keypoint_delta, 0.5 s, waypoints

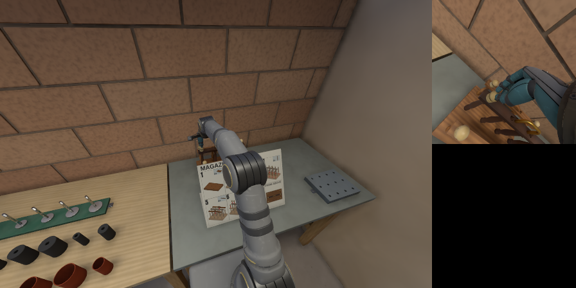R -80 488 624, 0 100 1, -28 -1 96, 1, tips 13 32 105, 20 46 106, 5 45 104. Base. Camera 719, 0 61 79, 100 0 0

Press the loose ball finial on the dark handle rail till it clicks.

R500515500503499493500500502t500500501i500501499m500503502
